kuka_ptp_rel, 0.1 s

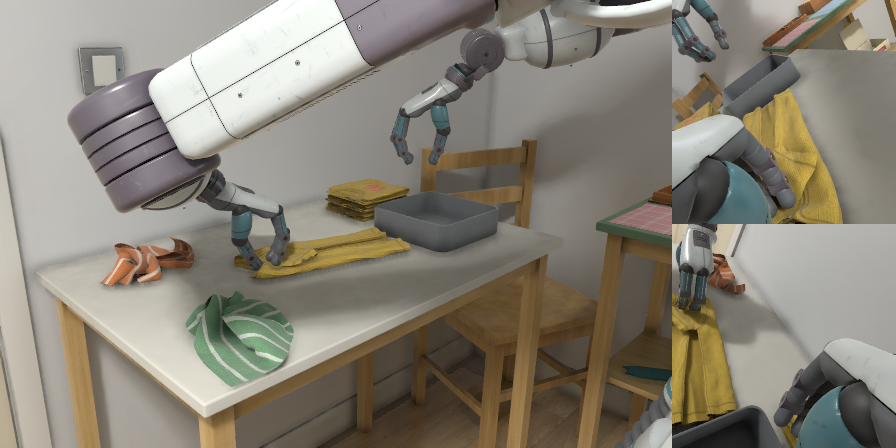R joints 79 82 -82 118 69 -39 13, 582 -382 175, 0 0 -100, 88 47 0, 32, tips 21 32 153, 30 84 155, 6 84 155. L joints 74 29 -78 73 110 -62 -79, 682 2 22, -3 -14 -99, 28 95 -14, 15, tips 22 -42 152, 30 -77 154, 6 -79 154. Torso joints 526. Camera -117 753 439, 61 -73 -30, -77 -64 0

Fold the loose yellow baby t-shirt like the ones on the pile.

R: GRIP(32.6)
L: PTP_REL {A1 -0.01, A2 0.02, A3 -0.02, A4 0.14, A5 -0.06, A6 0.06, A7 0.12}
L: GRIP(7.9)
L: SET_thumb({thumb_x 0.0, thumb_y -1.4, thumb_z -0.5})
L: SET_index({index_x 0.1, index_y 1.5, index_z -0.5})
